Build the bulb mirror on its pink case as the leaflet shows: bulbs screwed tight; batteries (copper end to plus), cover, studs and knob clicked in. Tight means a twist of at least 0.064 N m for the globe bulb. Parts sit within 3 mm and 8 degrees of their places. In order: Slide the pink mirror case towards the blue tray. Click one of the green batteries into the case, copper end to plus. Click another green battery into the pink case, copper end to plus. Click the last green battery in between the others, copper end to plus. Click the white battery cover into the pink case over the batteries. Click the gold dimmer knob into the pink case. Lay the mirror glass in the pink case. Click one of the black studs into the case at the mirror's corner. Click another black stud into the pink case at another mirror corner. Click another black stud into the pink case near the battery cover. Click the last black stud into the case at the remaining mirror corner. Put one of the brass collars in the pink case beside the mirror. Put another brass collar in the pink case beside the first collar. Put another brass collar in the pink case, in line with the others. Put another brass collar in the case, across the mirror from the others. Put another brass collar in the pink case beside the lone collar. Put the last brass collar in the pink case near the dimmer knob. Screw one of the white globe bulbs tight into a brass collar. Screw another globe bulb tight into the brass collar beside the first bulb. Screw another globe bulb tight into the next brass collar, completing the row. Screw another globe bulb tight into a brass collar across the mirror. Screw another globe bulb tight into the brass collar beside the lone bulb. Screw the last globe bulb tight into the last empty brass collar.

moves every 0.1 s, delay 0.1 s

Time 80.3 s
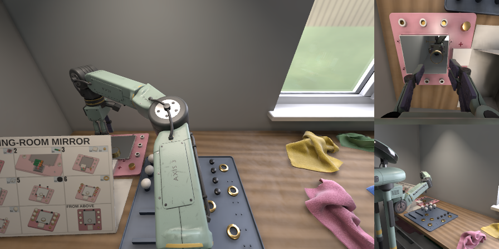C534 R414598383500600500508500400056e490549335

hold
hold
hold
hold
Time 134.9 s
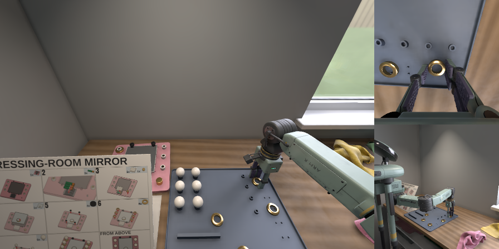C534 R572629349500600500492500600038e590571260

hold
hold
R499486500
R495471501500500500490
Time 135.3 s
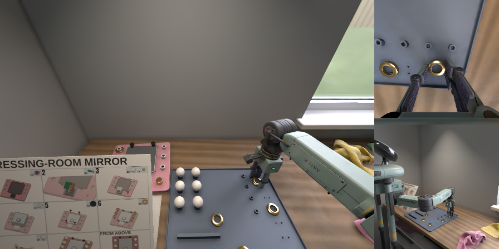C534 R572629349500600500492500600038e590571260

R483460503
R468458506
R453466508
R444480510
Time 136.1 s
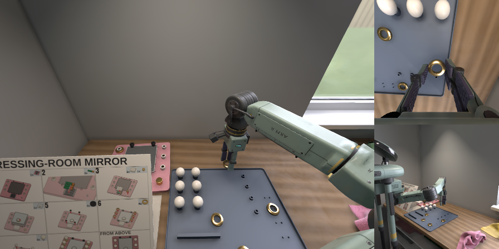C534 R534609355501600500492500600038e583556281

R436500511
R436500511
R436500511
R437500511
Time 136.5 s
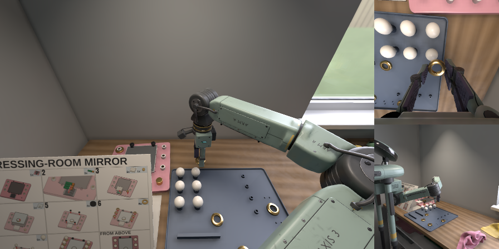C534 R510609359501600500492500600038e575554294

R436500512
R436500512
R436500511
R436500511
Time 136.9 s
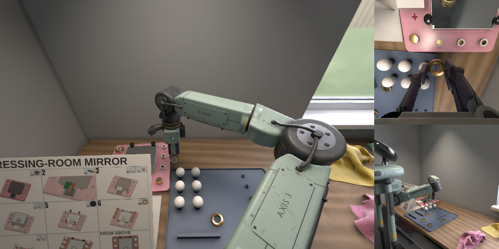C534 R484609364501600500492501600038e560551312

R436500511
R437499511
R437499511
R437500511
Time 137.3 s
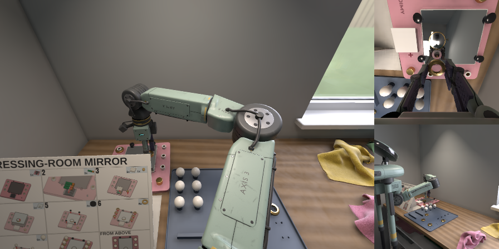C534 R454609369501600499492501600038e534550329

R436502512
R438504512
R443509511
R451515509
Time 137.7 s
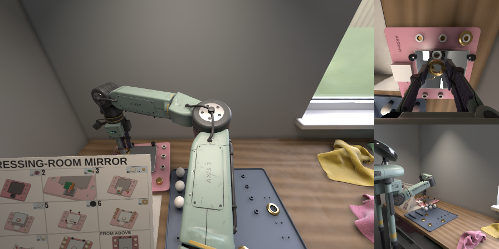C534 R431610373501600499492501600038e515552335

R467522506
R481525504
R492518503
R498507502
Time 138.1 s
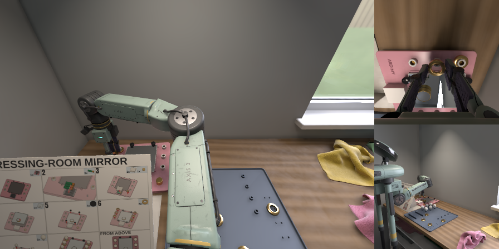C534 R418619375501600500492500600038e500558338

hold
hold
hold
R500506500
R500512499
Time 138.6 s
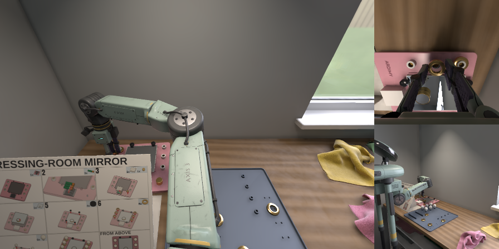C534 R418619375500600500492500600038e500558338

R500514499
R501512500
R501509500
R500507500
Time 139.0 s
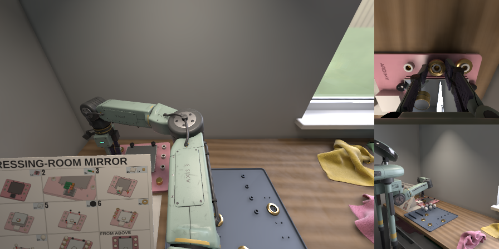C534 R418625375500600500492500600038e500561339

R500504500
hold
hold
R500501500500500500510
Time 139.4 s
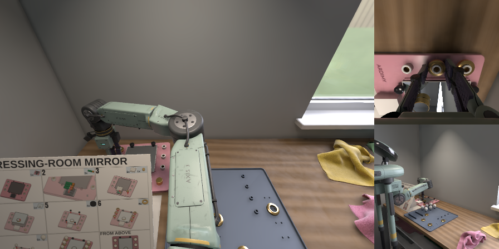C534 R418626375500600500492500600038e500561339

R500501500500500500509
hold
hold
hold
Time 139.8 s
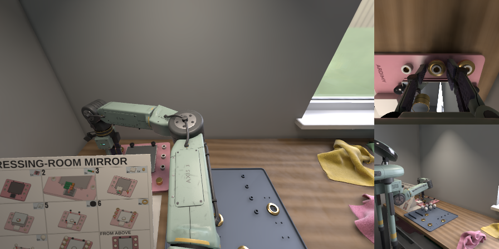C534 R418626375500600500492500600047e500561339

hold
R502486500500498500500
R508472498500496500500
R525465492500493500500
R543469485500490500500
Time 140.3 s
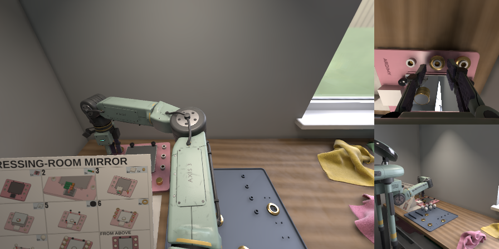C534 R420619375500600500488500599047e502559339

R556479481500488500500
R561490479499488500500
R563497478499489500500
R563500478499490499500
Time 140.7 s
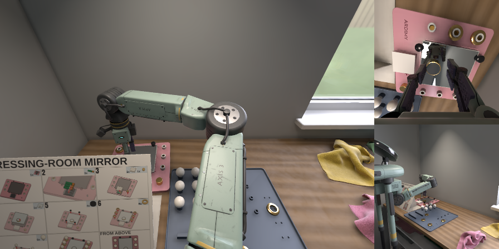C534 R446611366499600501470499595047e531552331

R564500478499490499500
R564501478498490499500
R566501478498490500500
R564501478499490500500
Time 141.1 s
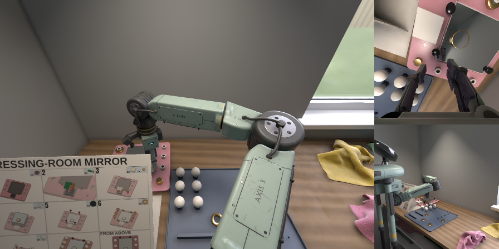C534 R469611358500600501458499591047e549552322

R564500478499490499500
R563501477499490499500
R564501478499490499500
R564500478499490500500
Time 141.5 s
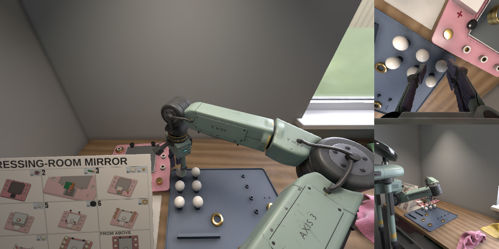C534 R496611349500600501446499584047e570556303

R565500478499490500500
R564501478499490499500
R564501478499490499500
R563500478499490499500e516507440
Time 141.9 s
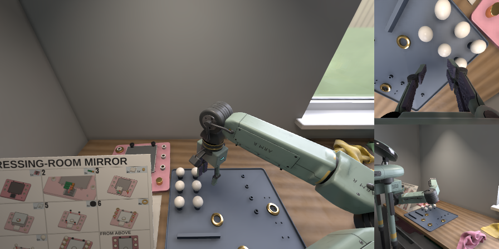C534 R526611339500600500433499574047e587564273

R564500478499491499500e510498438
R564500478500491499500e505501443
R563502479500490500500e500496446
R562504479500489500500e497496450
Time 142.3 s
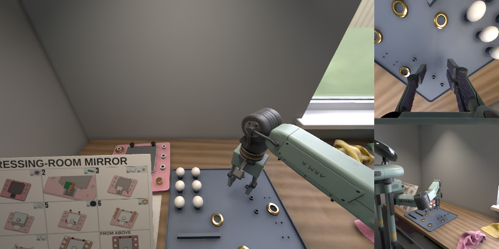C534 R549611331500600501424499565047e590565254

R559509479499490499500e497504459
R551515482500491499500e498514469
R535523488
R521526493500498499500
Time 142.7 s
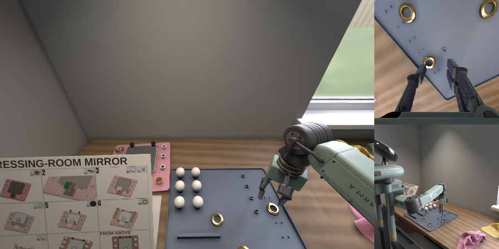C534 R573618322499600500416499554047e589569234

R509518497
hold
hold
hold
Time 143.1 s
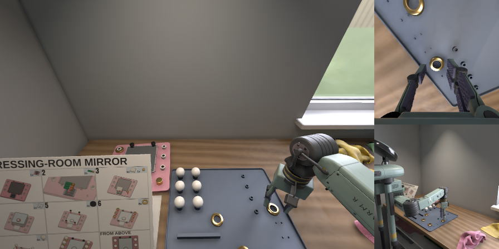C534 R575622322500600500416500554047e589571233

hold
R500510501500500500503
R500519501
R500519500
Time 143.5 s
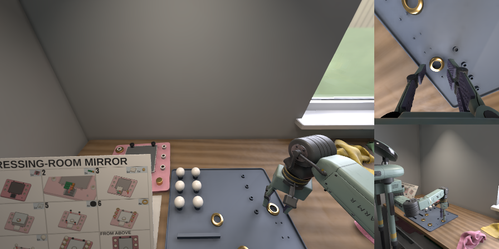C534 R575626322500600500416500554050e589573233

R500512500500500500480
R500505500
hold
hold
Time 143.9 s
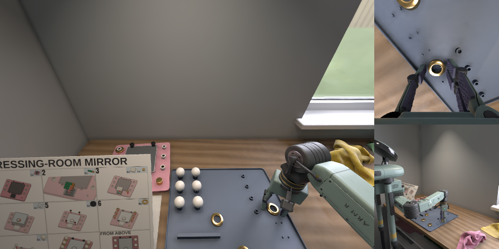C534 R575629322500600500416500554040e589575233

hold
hold
hold
hold
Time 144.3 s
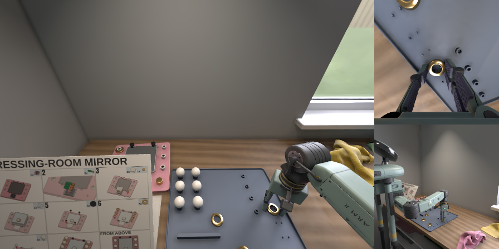C534 R575629322500600500416500554038e589574233

R500500500500500500490
hold
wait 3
R498486500500501500500
R495471502500503500500
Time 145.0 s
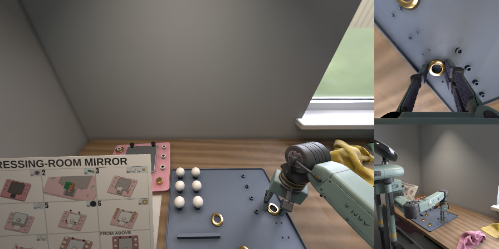C534 R575629322500600500416500554038e589575233

R483459506500505500500
R468457511500508500500
R453468516500508500500
R444481519499508500500
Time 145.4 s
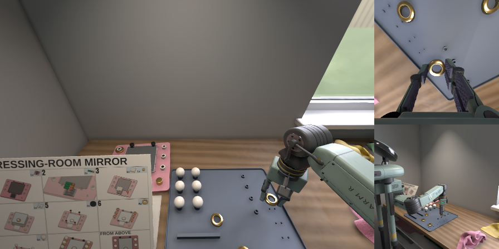C534 R568614324500600501420500560038e589566237

R438492522499508501500
R438497522500508501500
R437500522501507501500
R437500521501507501500
